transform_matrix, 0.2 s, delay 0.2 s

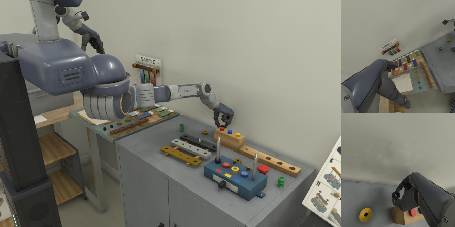R 728 -96 959, 5 2 -100, 90 -44 3, 8, tips 15 31 124, 15 63 125, 7 45 63, -10 41 57, -21 41 52. L 322 331 1302, 0 -1 -100, -97 -26 0, 96, tips 15 12 123, 21 -106 124, 4 -106 125, -13 -107 122, -28 -104 102. Base. Camera -254 -840 1555, 61 69 -40, 74 -67 -2
right matrix: 0.440 0.897 0.046 0.728 0.897 -0.441 0.017 -0.096 0.035 0.034 -0.999 0.959; gripper: 0.008; thumb: 0.015 0.031 0.124; index: 0.015 0.063 0.125; middle: 0.007 0.045 0.063; ring: -0.010 0.041 0.057; little: -0.021 0.041 0.052
left matrix: 0.262 -0.965 -0.002 0.322 -0.965 -0.262 -0.007 0.331 0.006 0.004 -1.000 1.302; gripper: 0.096; thumb: 0.015 0.012 0.123; index: 0.021 -0.106 0.124; middle: 0.004 -0.106 0.125; ring: -0.013 -0.107 0.122; little: -0.028 -0.104 0.102
base: 0.000 0.000 0.000

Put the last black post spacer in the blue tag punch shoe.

right matrix: 0.440 0.897 0.043 0.723 0.898 -0.441 0.016 -0.102 0.034 0.031 -0.999 1.028; gripper: 0.000; thumb: 0.016 0.044 0.120; index: 0.017 0.050 0.121; ring: -0.010 0.042 0.056; little: -0.021 0.042 0.051
left matrix: 0.262 -0.965 -0.002 0.323 -0.965 -0.262 -0.007 0.331 0.006 0.004 -1.000 1.303
